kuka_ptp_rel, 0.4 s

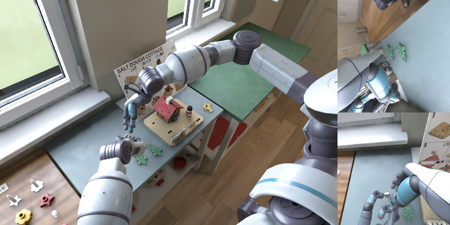R joints 121 18 -98 91 86 -62 105, 726 201 139, -38 56 -73, 79 -21 -57, 21, tips 21 37 153, 29 79 154, 6 78 154. L joints 85 70 -66 117 95 -42 -125, 701 227 97, 82 -30 -48, 53 70 47, 23, tips 24 -27 134, 25 -89 136, 8 -51 81. Torso joints 393. Base. Camera 226 533 926, 42 -50 -75, -72 -69 6

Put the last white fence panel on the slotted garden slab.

R: PTP_REL {A1 0.68, A2 -0.43, A3 -1.16, A4 1.91, A5 -3.86, A6 0.49, A7 4.17}
L: GRIP(7.6)
